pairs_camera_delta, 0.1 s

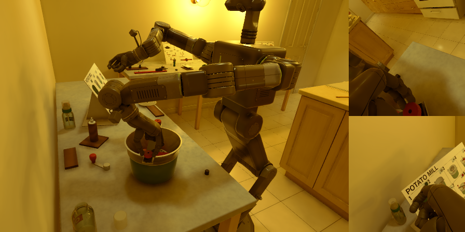R -298 -213 1001, -60 77 -20, -66 -35 66, 27, tips 16 17 106, 16 76 107, 6 44 74, -10 40 66, -22 39 60. L -85 119 702, -5 90 43, -99 0 -12, 21, tips 16 -27 124, 24 -63 126, 6 -61 124, -10 -40 60, -21 -40 55. Base. Camera 584, 5 -90 -43

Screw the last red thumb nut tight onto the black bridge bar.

R: position x=+0 y=+0 z=+0 grip=+1 thumb thumb_x=+0 thumb_y=+0 thumb_z=+0 index index_x=+1 index_y=+1 index_z=+0 middle middle_x=+0 middle_y=+0 middle_z=+0 little little_x=+0 little_y=+0 little_z=+0 | L: position x=-1 y=+0 z=-1 rotation rx=-1.5 ry=+28.5 rz=+13.4 grip=-14 thumb thumb_x=+1 thumb_y=-21 thumb_z=-6 index index_x=-2 index_y=+12 index_z=-5 middle middle_x=+0 middle_y=+8 middle_z=-3 ring ring_x=+0 ring_y=+0 ring_z=-2 little little_x=+0 little_y=+0 little_z=-2 | base forward=+0 left=+0 turn_left=+0.0
